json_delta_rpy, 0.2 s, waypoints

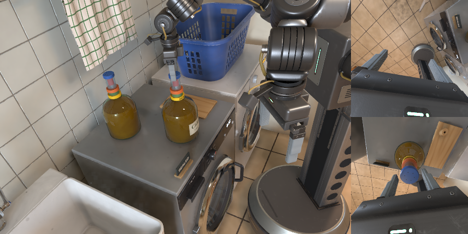R 612 -105 318, 0 0 -100, -28 -96 0, 62. L 480 436 420, 0 0 -100, 0 -100 0, 110. Base. Camera 736 831 857, -9 -78 -63, -97 20 -12

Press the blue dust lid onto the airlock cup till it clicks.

{"right": {"position": {"x": -0.4, "y": -0.2, "z": 0.0}}, "left": {"position": {"x": -0.4, "y": -0.4, "z": 0.2}}}
